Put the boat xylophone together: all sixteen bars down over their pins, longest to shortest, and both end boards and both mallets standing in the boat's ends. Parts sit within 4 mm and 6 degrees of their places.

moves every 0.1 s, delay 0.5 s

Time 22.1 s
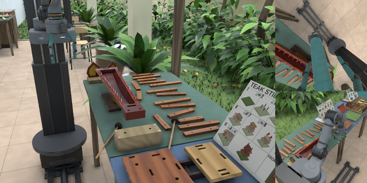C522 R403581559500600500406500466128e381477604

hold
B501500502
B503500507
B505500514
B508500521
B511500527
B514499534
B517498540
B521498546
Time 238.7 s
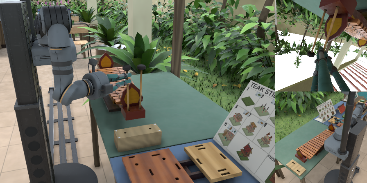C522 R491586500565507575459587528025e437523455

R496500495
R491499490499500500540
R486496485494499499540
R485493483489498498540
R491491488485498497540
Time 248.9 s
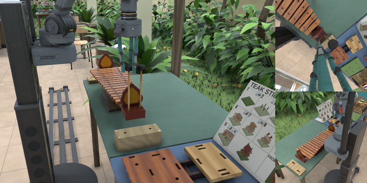C522 R493575500500600500595500533037e446469515

hold
R500500500500500500509
hold
hold
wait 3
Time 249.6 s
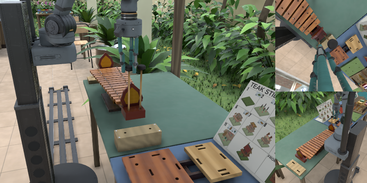C522 R493575500500600500595500533037e446469515

R500497500
R500491500
R500481500500502500540
R501471501500505500540
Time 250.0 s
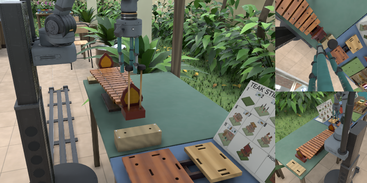C522 R493575500500600500595500533046e446469515

R503470502500509500540
R505478503500514500540
R506486503500518500540
R507490503500519500540
R506491503500518501535
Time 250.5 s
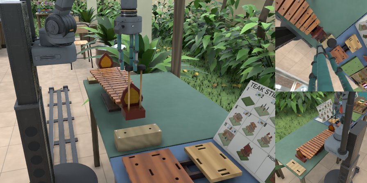C522 R493569500500600500595500531048e443468516

R506491503500518501500
R506491503500518500500
R506491503500518499500
R505491503500519500500
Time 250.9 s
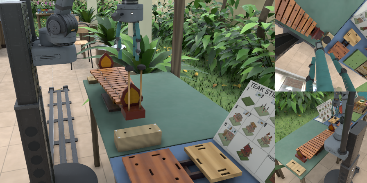C522 R495560501500600500600500509079e442467518

R506491503500519500500
R506491503499518500500
R506491503499518500500
R505492503500517500500
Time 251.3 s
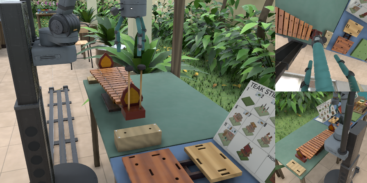C522 R498556502500600500598500481110e444466520

R506492503500516500500
R504494502500513500500
R503496502500508500500
R501498501500504500500
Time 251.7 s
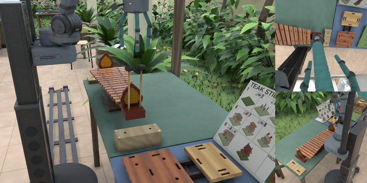C522 R501551504500600500587500451110e445466522

hold
hold
hold
hold
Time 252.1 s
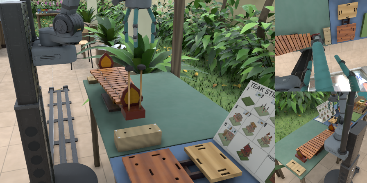C522 R502549505500600500577500436110e447467523

hold
hold
hold
hold
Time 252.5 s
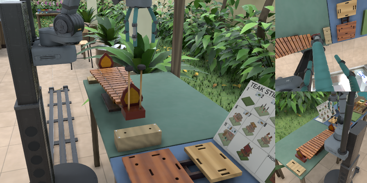C522 R503549505500600500575500434110e447467523

hold
hold
hold
hold
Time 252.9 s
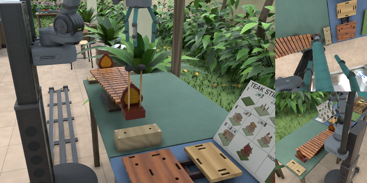C522 R502549505500600500576500434110e447467523

hold
hold
hold
hold
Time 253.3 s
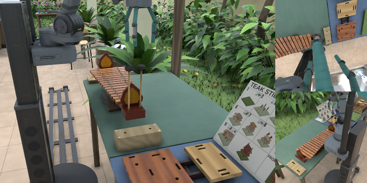C522 R502549505500600500576500434110e447467523

done
